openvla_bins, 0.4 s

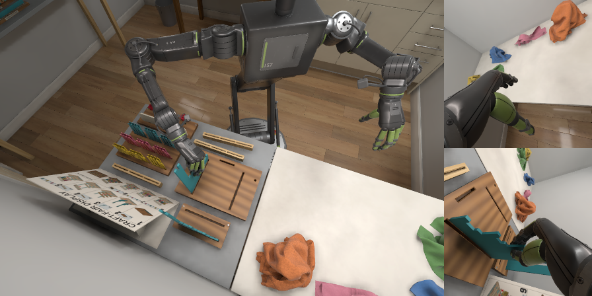R -107 89 785, -10 86 49, 92 28 -29, 2, tips 15 36 124, 24 53 126, 7 55 125, -10 42 58, -21 40 53. L 525 -53 731, 4 46 89, -13 -88 46, 96, tips 15 12 123, 21 -106 124, 4 -106 125, -13 -107 122, -28 -104 102. Base. Camera 876, -3 -47 -88

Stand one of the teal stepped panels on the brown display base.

129 130 131 127 128 127 0 128 128 128 128 128 128 128 128 128 128 128 128 128 128 128 128 128 128 128 128 128 255 128 128 128 128 128 128 128 128 128 128 128 128 128 128 128 128 128 128
